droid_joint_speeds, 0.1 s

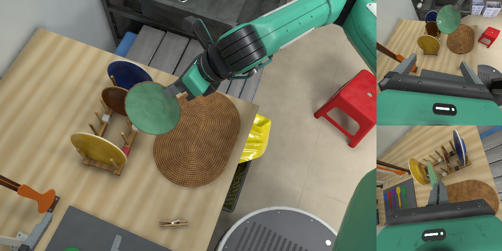R joints 62 53 -57 129 -124 76 74, 564 -168 214, 58 31 -75, 4 -93 -36, 4. L joints 50 55 -32 122 -86 70 -30, 537 173 290, 29 -73 -61, -96 -20 -22, 110. Torso joints 612. Camera 353 134 882, 19 -34 -92, -88 -48 0

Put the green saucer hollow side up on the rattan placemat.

[-0.57, 0.62, 0.25, 0.09, 0.61, -0.95, -0.22, 1.00, 0.00, 0.00, 0.00, 0.00, 0.00, 0.00, 0.00, 0.00, 0.000]
